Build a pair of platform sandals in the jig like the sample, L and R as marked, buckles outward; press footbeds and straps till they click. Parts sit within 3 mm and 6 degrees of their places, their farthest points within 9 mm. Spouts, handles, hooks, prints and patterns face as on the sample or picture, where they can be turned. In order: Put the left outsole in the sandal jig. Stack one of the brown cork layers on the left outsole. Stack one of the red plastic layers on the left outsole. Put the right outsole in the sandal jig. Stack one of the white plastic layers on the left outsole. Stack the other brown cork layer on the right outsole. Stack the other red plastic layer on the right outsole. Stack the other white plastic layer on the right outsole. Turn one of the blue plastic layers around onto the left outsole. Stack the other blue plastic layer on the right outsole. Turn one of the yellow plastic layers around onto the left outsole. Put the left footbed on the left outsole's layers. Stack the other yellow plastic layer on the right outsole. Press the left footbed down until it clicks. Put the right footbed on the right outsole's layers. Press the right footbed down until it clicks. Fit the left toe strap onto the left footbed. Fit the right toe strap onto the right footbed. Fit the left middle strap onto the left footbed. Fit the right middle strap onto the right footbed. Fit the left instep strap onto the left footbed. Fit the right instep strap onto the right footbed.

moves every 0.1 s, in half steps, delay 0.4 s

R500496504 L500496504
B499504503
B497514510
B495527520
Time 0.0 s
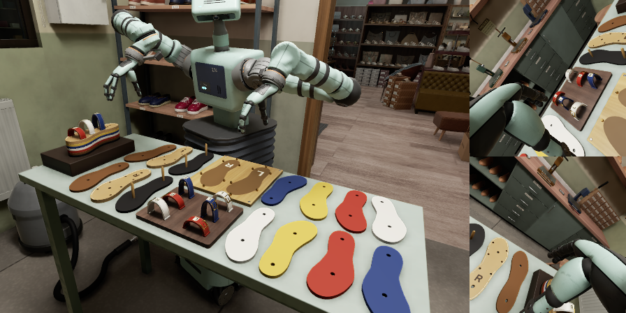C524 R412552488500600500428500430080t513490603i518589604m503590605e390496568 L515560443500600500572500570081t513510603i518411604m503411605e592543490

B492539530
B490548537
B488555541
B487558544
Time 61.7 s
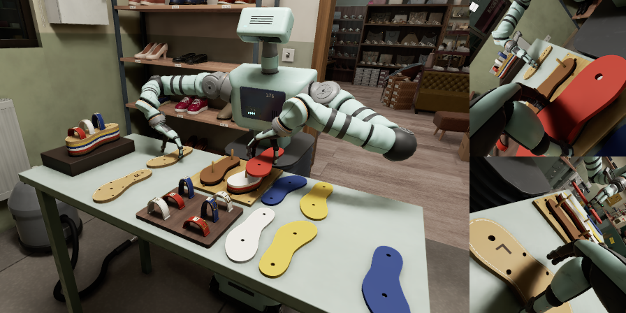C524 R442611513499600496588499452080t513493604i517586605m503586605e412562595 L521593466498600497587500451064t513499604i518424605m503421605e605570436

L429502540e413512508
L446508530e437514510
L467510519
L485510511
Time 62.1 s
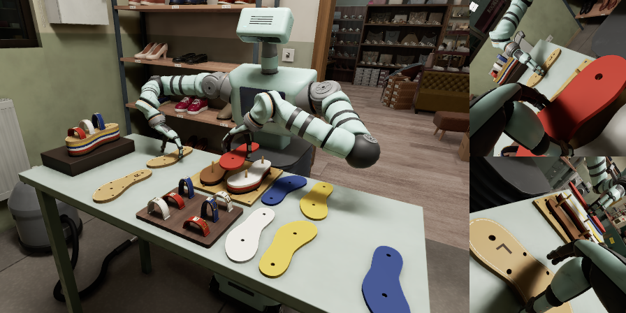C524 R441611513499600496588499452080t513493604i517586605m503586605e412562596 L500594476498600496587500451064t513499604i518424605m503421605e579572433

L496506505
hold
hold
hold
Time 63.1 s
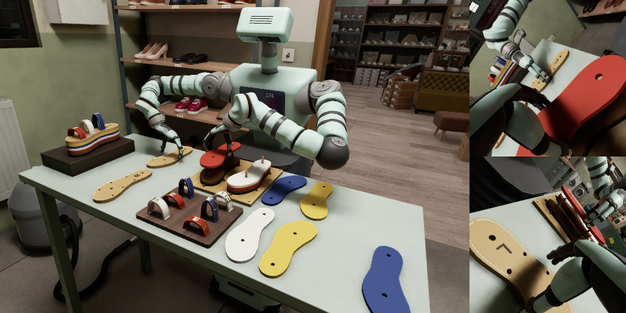C524 R441611513499600496588499452080t513493604i517586605m503586605e412562596 L489597482497600496587501451064t513499604i518424605m503421605e569575435

hold
L503500501499502503500
L501504502497502504500
L502508503499502503500
L501510502
L501510502
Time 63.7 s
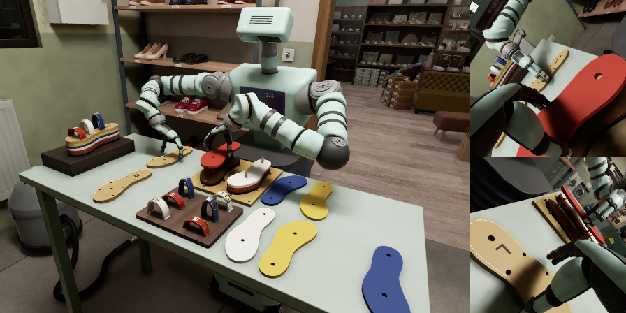C524 R442611513499600496588499452080t513493604i517586605m503586605e412562595 L489597482497600496587501451064t513499604i517424605m503421605e570576435

L503512501
L503518501
L503526501498500501500
L503530501
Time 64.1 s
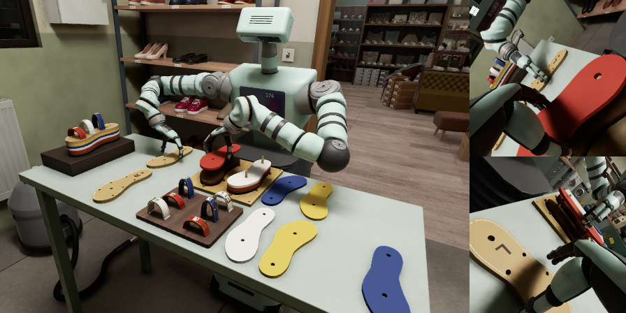C524 R442611513499600496588499452080t513493604i517586605m503586605e412562595 L489599482495600496586502450064t513499604i517424605m503421605e570578436

L503530501
L503522501
L503510501
hold
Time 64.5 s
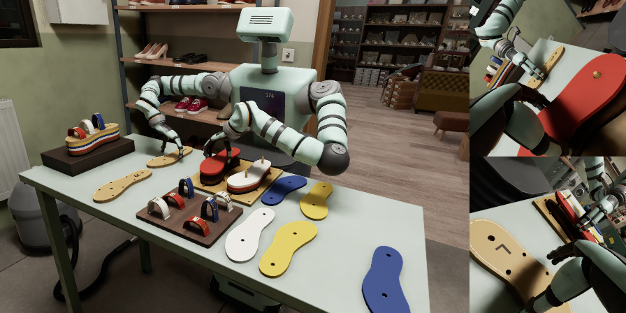C524 R442611513499600496588499452080t513493604i517586605m503586605e412562595 L489606482495600495586502449064t513499604i517424605m503421605e572582438

hold
Lt500490501i500506501m500504500
L503498501t500497500i500502500m500501500
Lt500501500i500499500m500499500
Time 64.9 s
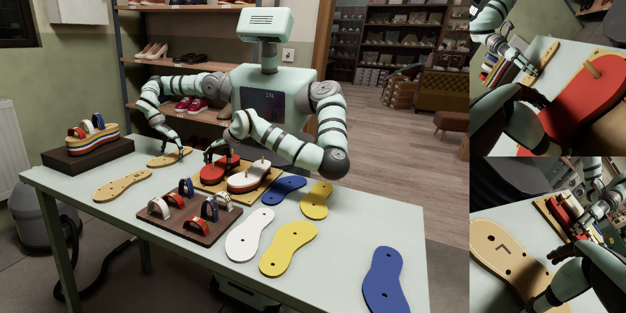C524 R442611513499600496588499452080t513493604i517586605m503586605e412562595 L489609482495600495586502449065t513500604i517424605m503421605e573585439

L503496501t500501500i500499500m500499500
L503482501t500502500i500498500m500498500
L503464498t500502500i500498500m500497500
L508446482t500505500i500494500m500494500e503468485
L514438460t500505500i500493500
L523452434m500498500
L527470414502498499500
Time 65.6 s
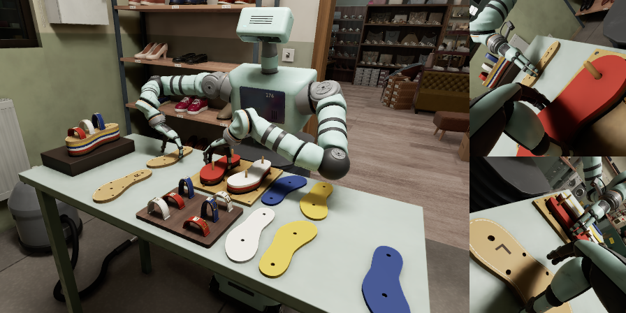C524 R442611513499600496588499452080t513493604i517586605m503586605e412562595 L489607482495600495586502450069t513502604i517422605m503419605e572582437

L531486404
L532494402t500499500
L530498403499500498500e539498501
R502498503 L531500404e533500502
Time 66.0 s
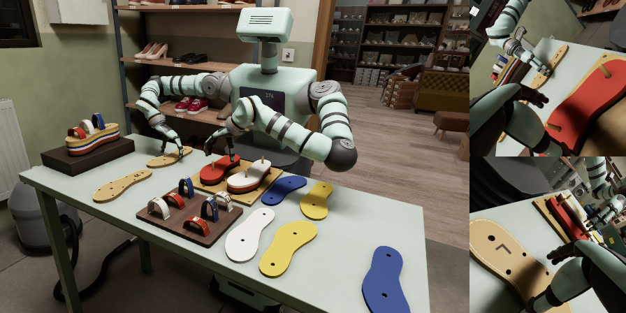C524 R442611513499600496588499452080t513493604i517586605m503586605e412562595 L493596468495600496587502450081t513507604i517414605m503414606e580574434

L531502404499498498500e526498501
L530504403
L530504403
L531508404
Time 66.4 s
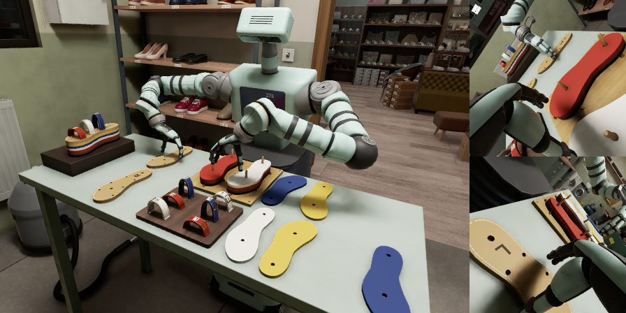C524 R442611513499600496588499452080t513493604i517586605m503586605e412562596 L499595449495600496587502450080t513506604i517414605m503414606e590573434

L531512404499498498500
L530516407
L528526411
L524538420
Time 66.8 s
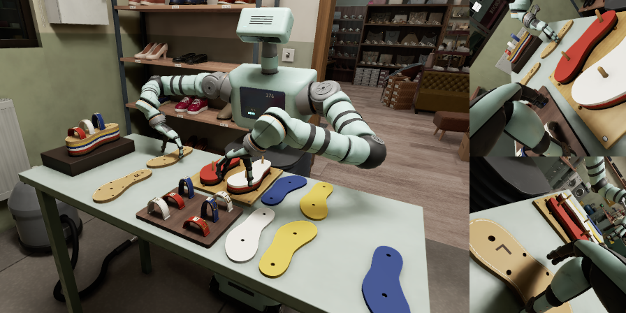C524 R442611513499600496588499452080t513493604i517586605m503586605e412562596 L505597427496600497587502451080t513506604i517414605m503414606e594572434

L515546450
L507546480
L503536494
L503524501499498498500
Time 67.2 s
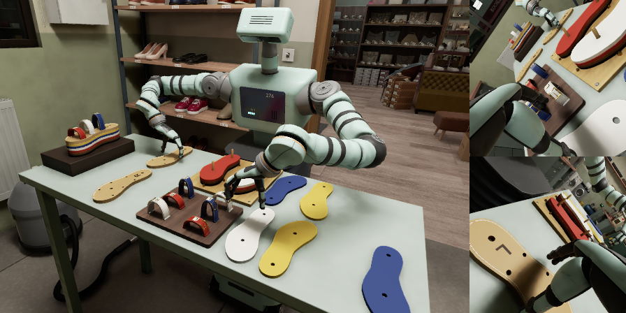C524 R442611513499600496588499452080t513493604i517586605m503586605e412562596 L512602406496600497587502451080t513506604i517414605m503414606e591573433

L501510502
hold
hold
hold
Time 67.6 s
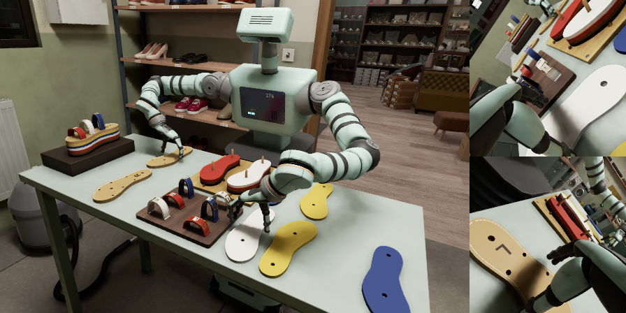C524 R442611513499600496588499452080t513493604i517586605m503586605e412562596 L513612401497600497587501451080t513506604i517414605m503414606e590577435

L502506503
L505516504
L504516503
L501510502
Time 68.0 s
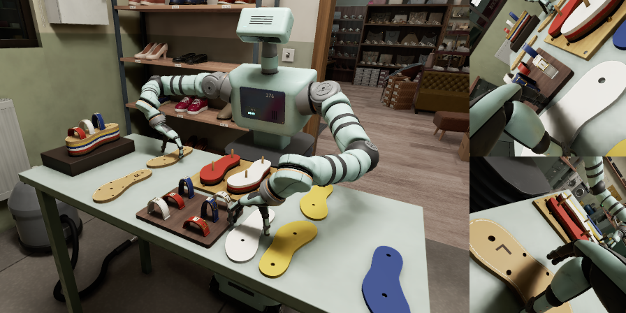C524 R442611513499600496588499452080t513493604i517586605m503586605e412562596 L513613401497600497588501452080t513506604i517414605m503414606e589577435

L501504502
hold
hold
Lt499495500i500503500m500503500
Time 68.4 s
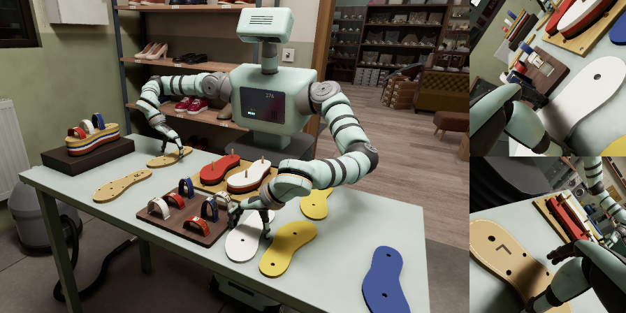C524 R442611513499600496588499452080t513493604i517586605m503586605e412562596 L513616401497600497588501452080t513506604i517414605m503414605e589578435

L500500500t499493500i500505500m500505500
Li500505500
Lt500493500i500505500m500505500
Lt500493500i500505500m500505500
Lt500493500i500505500m500505500
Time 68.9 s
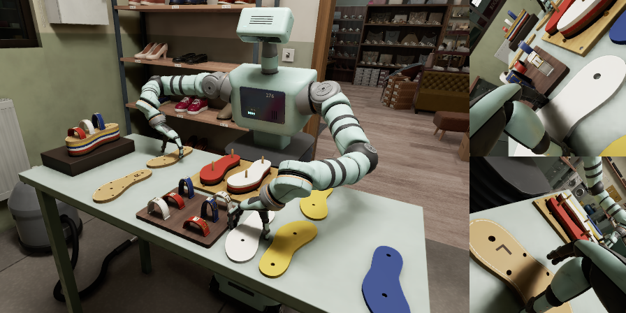C524 R442611513499600496588499452080t513493604i517586605m503586605e412562596 L513616401497600497588501452074t513503604i517417605m503416605e589579435

Lt500496500i500501500m500501500
Lt500492501i500503501m500502501
L503490501t501487501i500506501m500504501
L502476503t501486501i500507501
L499454510t500488500i500508501m500505500
L497438520
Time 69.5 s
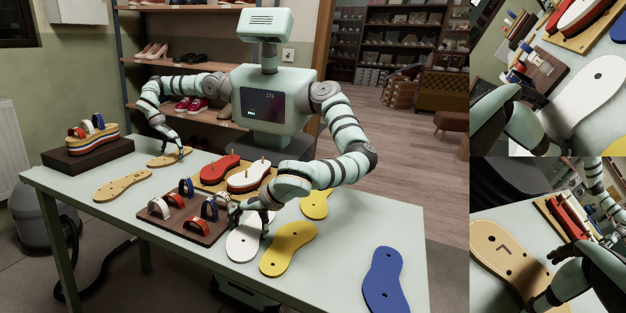C524 R442611513499600496588499452080t513493604i517586605m503586605e412562596 L513616401497600496588501452066t513499604i517421605m503419605e589578435

L491430542m500506500
L484432562
L478444579
L475460590
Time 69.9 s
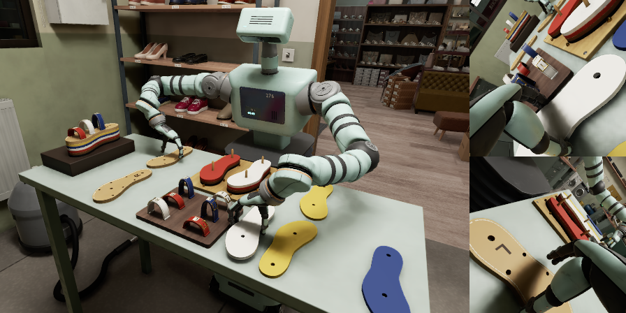C524 R442611513499600496588499452080t513493604i517586605m503586605e412562596 L513609402497600496588501452065t513497605i517421606m503418606e590575434

L475472594501502502500
L474480597
L474488600
L472494601
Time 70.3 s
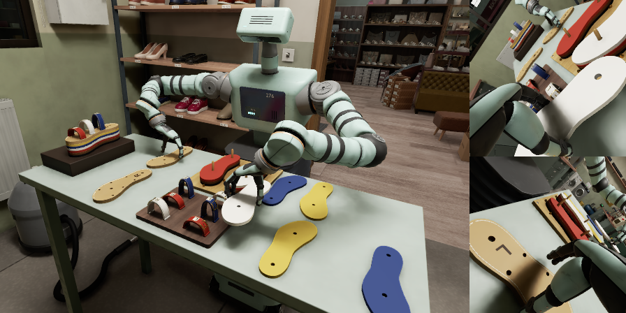C524 R442611513499600496588499452080t513493604i517586605m503586605e412562596 L509597417498600496588500452065t513498605i518422606m503419606e593570433

L472496601
L474496600
L473498598e457512501
L473500598
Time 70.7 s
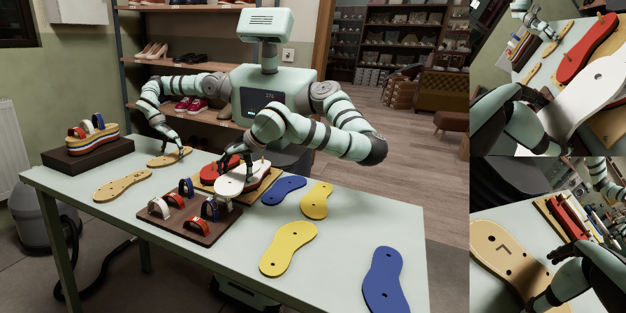C524 R442611513499600496588499452080t513493604i517586605m503586605e412562596 L502593438497600495587500451065t513498605i518422606m503419606e591570433

L474502597
L476502592
L481502577503502501500
L487504558
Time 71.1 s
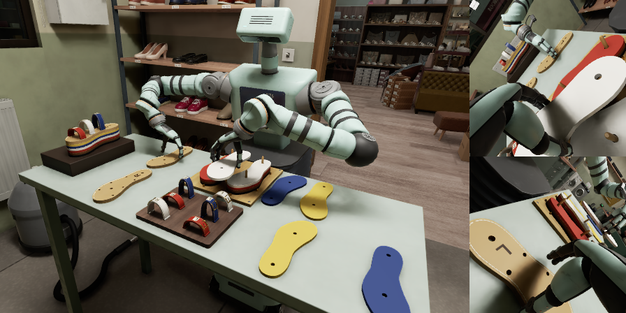C524 R442611513499600496588499452080t513493604i517586605m503586605e412562596 L495594463497600496587500451065t513498605i518422606m503419606e582572433

R503496501 L493508536
L496508518
L500504509
hold
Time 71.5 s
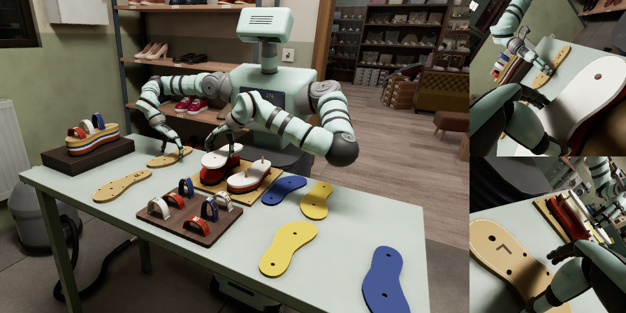C524 R442611513499600496588499452080t513493604i517586605m503586605e412562595 L490595478497600496587500451065t513498605i518422606m503419606e571572434

hold
hold
L503502498
L503508496
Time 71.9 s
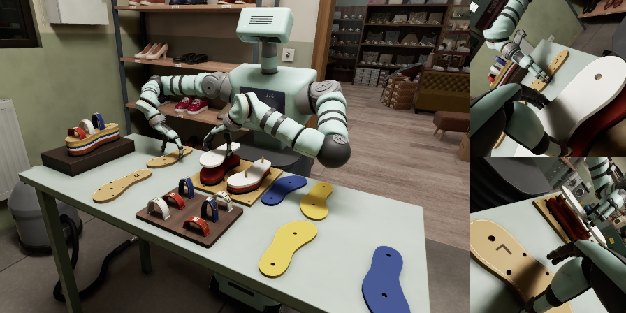C524 R442611513499600496588499452080t513493604i517586605m503586605e412562595 L489597482497600497587501451065t513498605i518422606m503419606e570573435

L502510499
L503510501
L503512501
L503514501
L503518501
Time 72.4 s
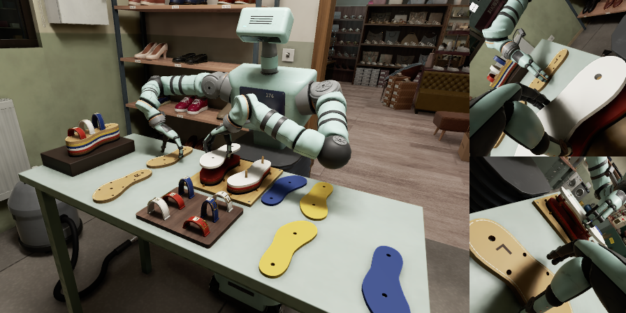C524 R442611513499600496588499452080t513493604i517586605m503586605e412562595 L489599482497600497587501451065t513498605i518422606m503419606e570575435

L503520501e505526509
L503520501
L503520501
L503512501
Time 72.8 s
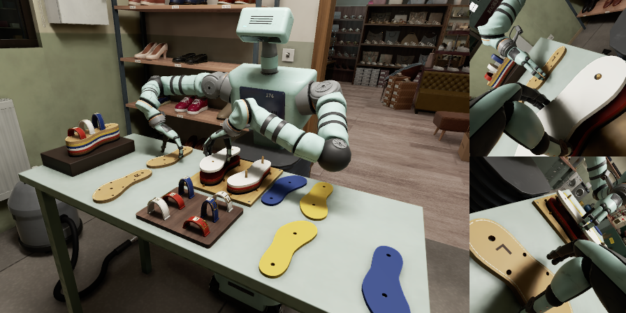C524 R442611513499600496588499452080t513493604i517586605m503586605e412562595 L489603482497600497587501451065t513498605i518422606m503419606e571578436

hold
hold
Lt500491500i500505500m501504500
L501500502t500497500i500502500m500501500
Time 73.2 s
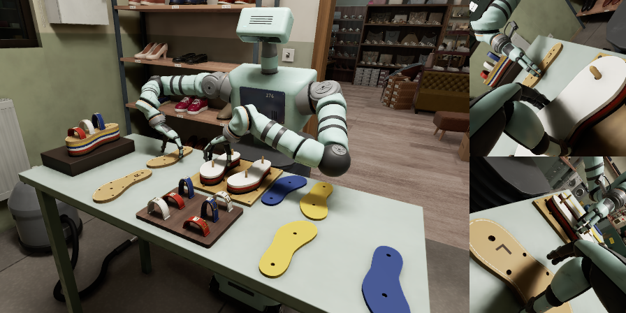C524 R442611513499600496588499452080t513493604i517586605m503586605e412562595 L489607481497600497587501451065t513498605i518422606m503419606e572582437

Lt500501500i500499500m500499500
Lt500501500i500498500m500498500
L503498501t500501500i500498500m500498500
Lt500502500i500498500m500497500
Lt500506500i500494500m500494500
Lt500507500i500495500m500496500
Lm500499500e502486495
Le502446478
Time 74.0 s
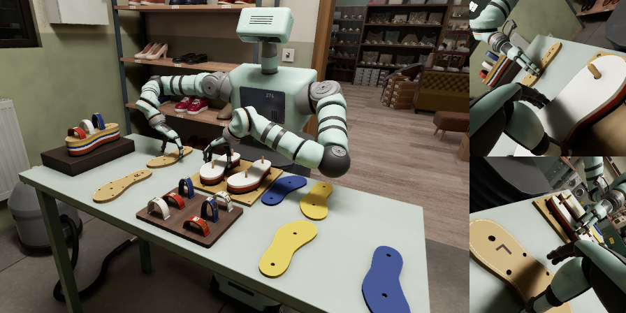C524 R442611513499600496588499452080t513493604i517586605m503586605e412562595 L489607482497600497587501451070t512500604i518419606m503416605e572582437

Le501412469
L503498501e497400474
Le493398483
Le488400491
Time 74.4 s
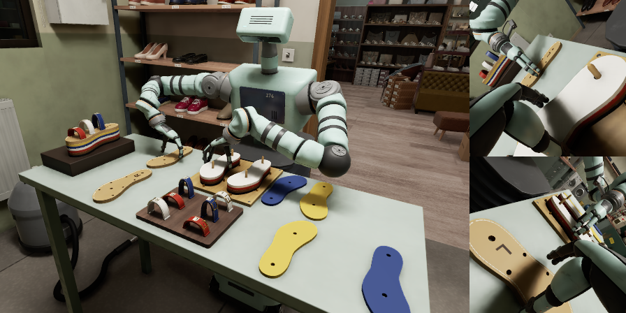C524 R442611513499600496588499452080t513493604i517586605m503586605e412562595 L489607482497600497587501451081t512507604i518414605m503413606e572577435

Le483402498
L503496501502502499500e479402507
Le479416512
Le486454508
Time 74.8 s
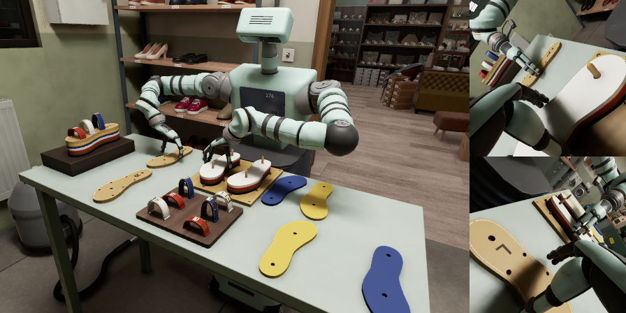C524 R442611513499600496588499452080t513493604i517586605m503586605e412562595 L489608482497600496587501451081t512507604i518414605m503413606e571554431

hold
hold
hold
Li500499500
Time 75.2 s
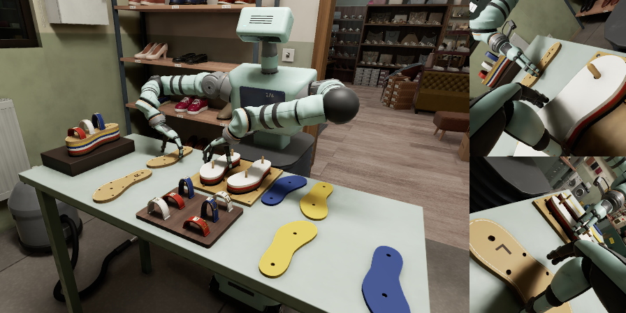C524 R442611513499600496588499452080t513493604i517586605m503586605e412562595 L489607482497600497587501450081t512507604i518414605m503413606e567537433

Li500501500m500501500
Li500501500
L503498501i500499500
Li500497499
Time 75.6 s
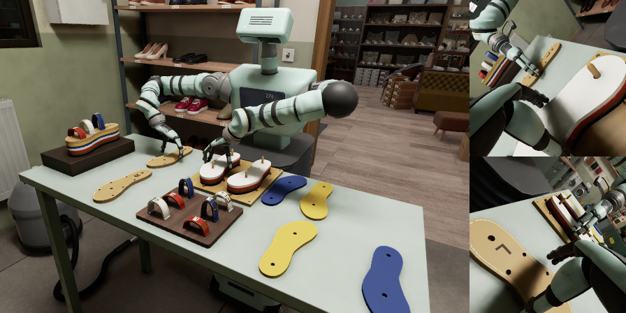C524 R442611513499600496588499453080t513493604i517586605m503586605e412562595 L489607481497600497587501450081t512507604i518414605m503413606e567537433

L503488501
L504474503
L513468499500506500500
L530468492498516501500
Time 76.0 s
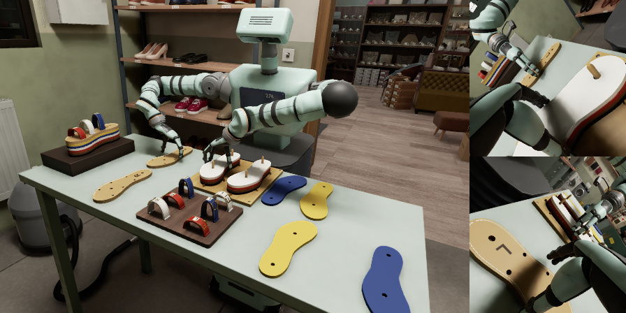C524 R442611513499600496588499452080t513493604i517586605m503586605e412562595 L489607482497600497587501450080t512507604i518417606m503414606e567537433

L543466487498526501500
L553466484499534498500
L559470483499538498500
L559476483499538498500
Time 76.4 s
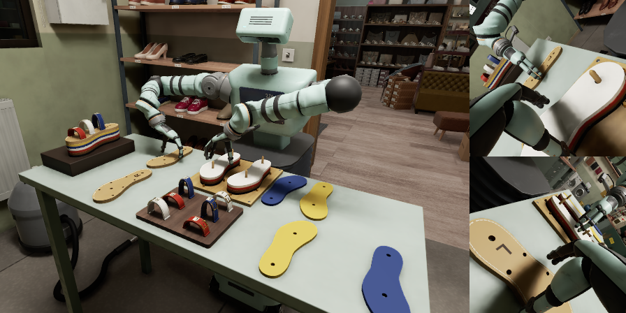C524 R442611513499600496588499452080t513493604i517586605m503586605e412562595 L492602481497600497584501445079t512507604i518417606m503414606e571533433

L559482483499538498500
L557488484499538498500
L555492483499538498500
L554494481499538498500
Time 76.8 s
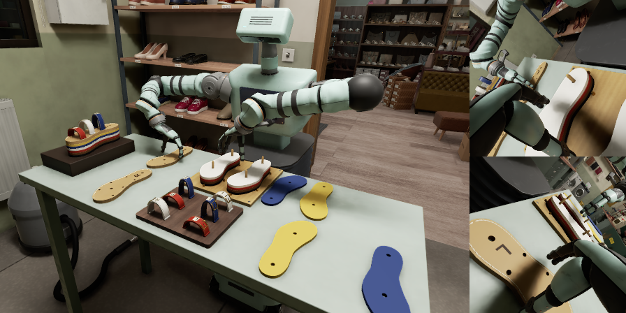C524 R442611513499600496588499452080t513493604i517586605m503586605e412562595 L504595477496600497566500425079t512507604i518417606m503414606e584533432

L552498482498538497500
L550502483498538497500
L547504482498538497500e511502503
L545506482500538496500e510502501
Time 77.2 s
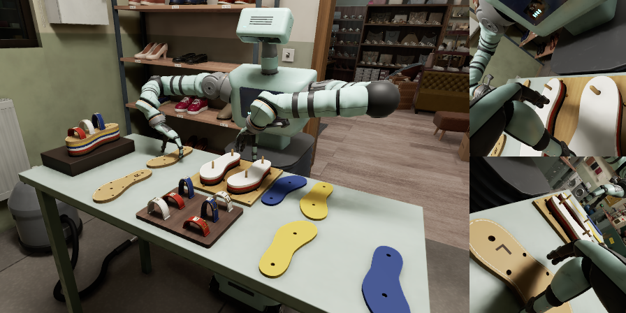C524 R442611513499600496588499452080t513493604i517586605m503586605e412562596 L516593473495600497542499409079t512507604i518417606m503414606e594537432

L543508483498538497500e507504501
L541512484498538497500
L537512484500538496500
L535512485500538496500
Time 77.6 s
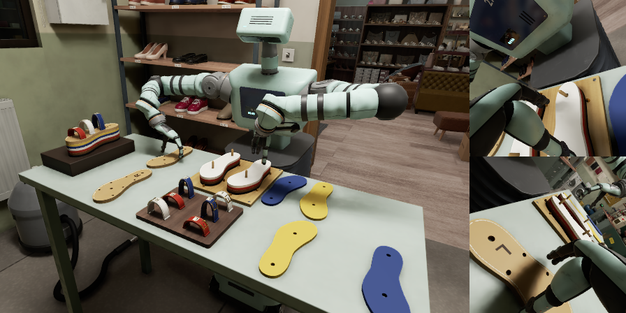C524 R442611513499600496588499452080t513493604i517586605m503586605e412562596 L526594469496600498514498401079t512507604i518417606m503414606e598538433

L531512485498538497500
L529512486498538497500
L527514487498536497500
L525514488499536498500
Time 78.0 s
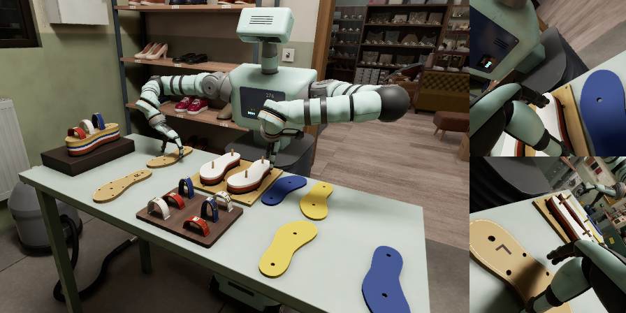C524 R442611513499600496588499452080t513493604i517586605m503586605e412562595 L535598465498600498481498402079t512507604i518417606m503414606e599539433

L523514487501538497500
L518514487500538496500
L516514488498538497500
L515512489498536497500
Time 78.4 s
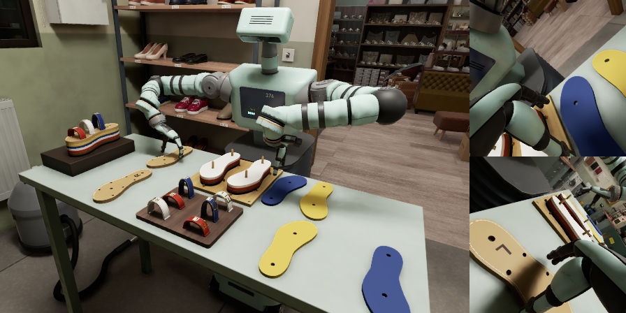C524 R442611513499600496588499452080t513493604i517586605m503586605e412562595 L540601462499600498454498411079t512507604i518417606m503414606e597541432

L513510490500536496500
L510510490500538496500
L508508491500538496500
L507506492501536497500
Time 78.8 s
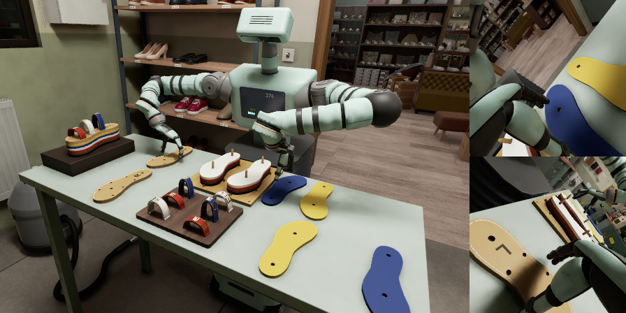C524 R442611513499600496588499452080t513493604i517586605m503586605e412562595 L543605459501600498433499426079t512507604i518417606m503414606e593542431

L505504493501536497500
L506504494500538496500
L504502495500538496500
L502498495503536496500e473488501
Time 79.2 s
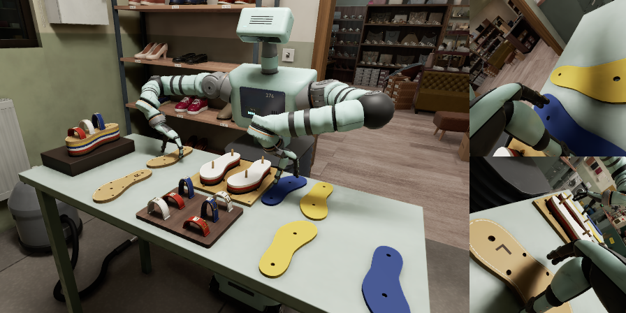C524 R442611513499600496588499452080t513493604i517586605m503586605e412562595 L545607456504600498413502451079t512507604i518417606m503414606e588543431

L500496496503536496500e471478502
L500496496502536495500e470478503
L500494496502538495500e472476504
L498492497503538496500e475474505
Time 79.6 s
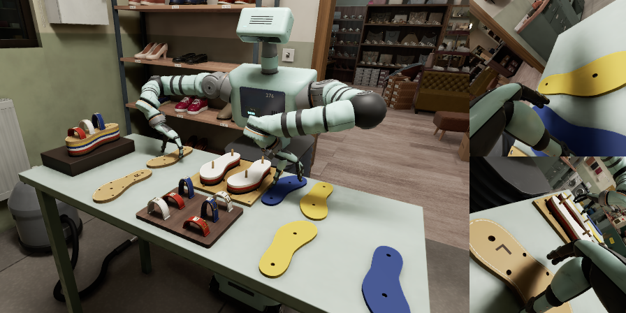C524 R442611513499600496588499452080t513493604i517586605m503586605e412562595 L545608455506600498403506475079t512507604i518417606m503414606e583542430

L496494497503536496500e473478506
L496494497503536496500
L497494499503536496500e480486505
L497496499503536496500e478484506
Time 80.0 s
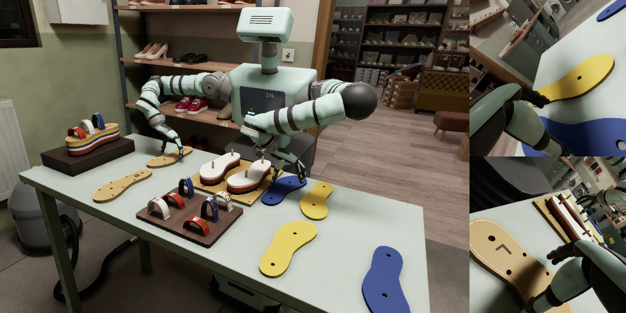C524 R442611513499600496588499452080t513493604i517586605m503586605e412562596 L545607454509600498401509504079t512507604i518417606m503414606e577536432

L496500497503538496500
L496504497503538496500e482496505
L497508499503534496500
L498512501503528496500
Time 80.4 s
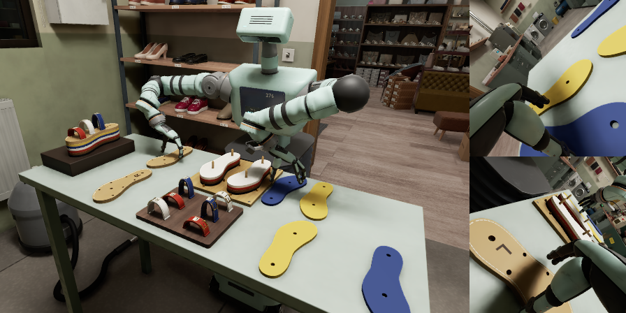C524 R442611513499600496588499452080t513493604i517586605m503586605e412562595 L544607453512599497406512532079t512507604i518417606m503414606e572533433

L500510500503518496500
L500502500
hold
hold
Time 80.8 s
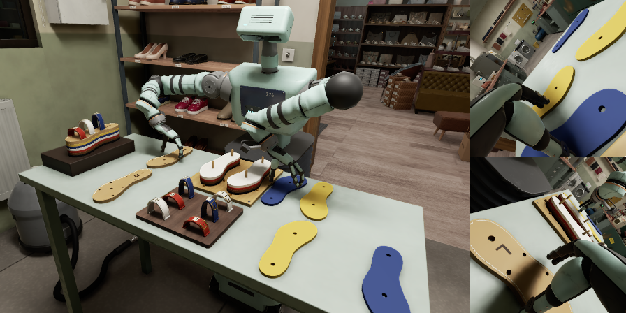C524 R442611513499600496588499452080t513493604i517586605m503586605e412562596 L543609453514599496418514555079t512507604i518417606m503414606e569533433

L503498501
L503508498498498501500
L503516498498496501500
L502516499500496500500
L503510498
